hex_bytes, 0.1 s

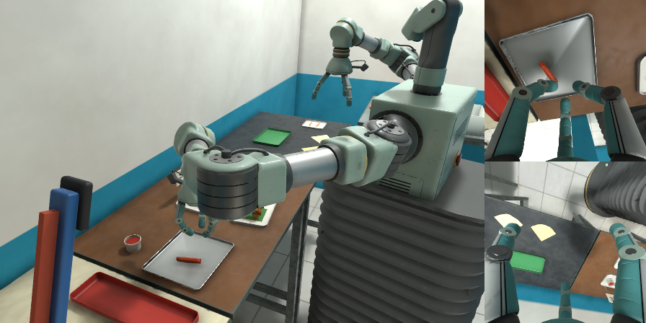R 358 356 1341, 0 100 0, -63 0 -78, 142, tips 0 -82 147, 71 41 147, -71 41 147. L -106 542 754, 0 100 -1, 16 1 99, 28, tips 0 22 146, 19 -11 147, -19 -11 147. Base. Camera 628, 0 42 91, 100 -1 0

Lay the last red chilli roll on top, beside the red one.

7FF8057FF80080080000080080080080080080080080080082B7A8875800800800CD7800800800800800800800800800800800800
